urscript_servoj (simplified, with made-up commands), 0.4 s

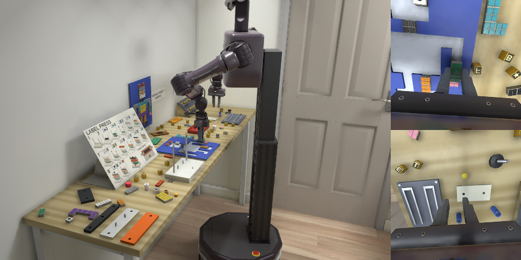R joints 74 121 -118 122 -49 -13 14, 156 -477 112, 0 0 -100, 94 -33 0, 25. L joints 64 5 -113 100 -69 -30 -16, 253 -30 41, 0 0 -100, -34 -94 0, 19. Torso joints 900. Base. Camera 224 1854 766, 3 -94 -34, -100 -3 1
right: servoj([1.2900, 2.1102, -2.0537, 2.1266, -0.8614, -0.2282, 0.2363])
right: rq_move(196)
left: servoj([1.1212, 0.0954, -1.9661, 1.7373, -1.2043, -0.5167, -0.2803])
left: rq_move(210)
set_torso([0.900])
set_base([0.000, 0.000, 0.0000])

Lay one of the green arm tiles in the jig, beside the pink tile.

left: servoj([1.1186, 0.0977, -1.9693, 1.7331, -1.1972, -0.5189, -0.2880])
left: rq_move(228)
